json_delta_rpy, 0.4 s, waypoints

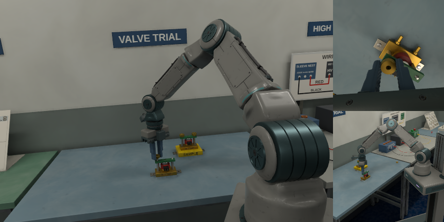R 520 -301 86, 0 1 -100, -37 -93 -1, 24. Base. Camera 74 470 489, 44 -87 -24, -90 -44 -6

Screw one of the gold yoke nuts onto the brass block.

{"arm": {"position": {"x": -0.1, "y": -0.1, "z": -7.8}, "grip": 0.13}, "base": {"forward": -0.1, "left": 0.0, "turn_left": 0.0}}
